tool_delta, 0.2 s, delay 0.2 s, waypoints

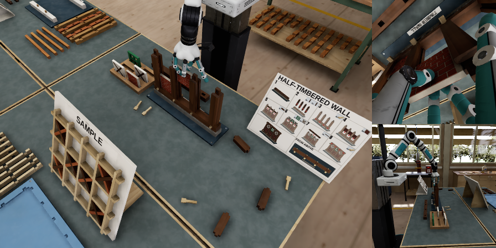R -13 732 810, -11 99 -5, -67 -11 -73, 9, tips 0 -12 146, 96 -31 143, 7 11 146, -7 10 147, -96 -32 143. Base. Camera 1007, -1 81 59, 100 1 0

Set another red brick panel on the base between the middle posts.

R503493552475500501491t500511494i505499496m498491495r503490495l495499496 B500500500
